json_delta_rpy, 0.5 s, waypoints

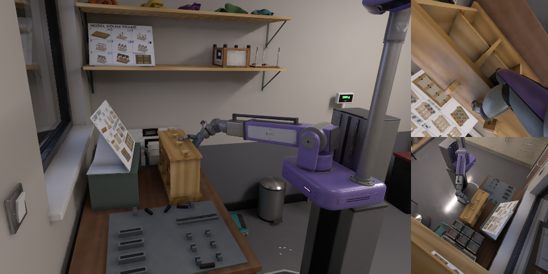R 543 -505 246, 99 10 11, 11 -8 -99, 11, tips 15 35 122, 21 62 123, 4 61 122, -13 59 120, -27 58 108. Base. Camera 821 924 757, -27 -91 -31, -96 28 3

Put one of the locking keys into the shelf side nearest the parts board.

{"arm": {"position": {"x": 0.2, "y": -0.5, "z": -0.5}, "grip": 0.33, "thumb": {"thumb_x": 0.0, "thumb_y": -9.8, "thumb_z": 0.0}, "index": {"index_x": 0.0, "index_y": 8.8, "index_z": 0.6}, "middle": {"middle_x": 0.0, "middle_y": 9.7, "middle_z": 0.0}, "ring": {"ring_x": 0.0, "ring_y": 12.0, "ring_z": 0.0}, "little": {"little_x": -0.9, "little_y": 14.2, "little_z": 0.1}}}
